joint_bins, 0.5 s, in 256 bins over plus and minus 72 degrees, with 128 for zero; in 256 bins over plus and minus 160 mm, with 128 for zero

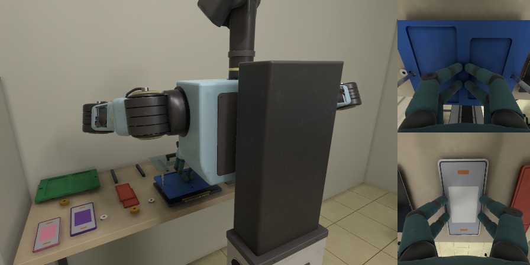R joints 68 92 -91 88 -88 66 -99, 365 -561 821, 0 0 -100, 8 -100 0, 55, tips 19 -36 131, 19 35 131, -19 35 131, -19 -36 131. L joints 81 26 -100 118 -103 83 6, 335 36 856, -1 3 -100, 4 -100 -3, 3, tips 18 9 130, 19 -10 130, -19 -10 130, -19 9 130. Torso joints 684. Base. Camera -414 345 1267, 87 -42 -27, -44 -90 -1

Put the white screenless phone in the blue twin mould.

128 128 128 128 128 128 128 91 128 128 128 128 128 128 128 128 128 128 128 128 125 127 125 125 124 125 128 0 128 128 128 128 128 128 128 128 128 128 128 128 128 128 128 128
